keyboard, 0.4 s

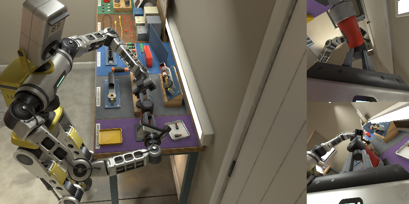R 22 979 953, -12 0 99, 85 52 10, 25. L 10 980 1056, 13 0 -99, 81 -58 10, 25. Base. Camera 1144, 3 68 73, 100 -4 0

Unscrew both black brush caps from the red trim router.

R> l2 x25 L> j1 x25
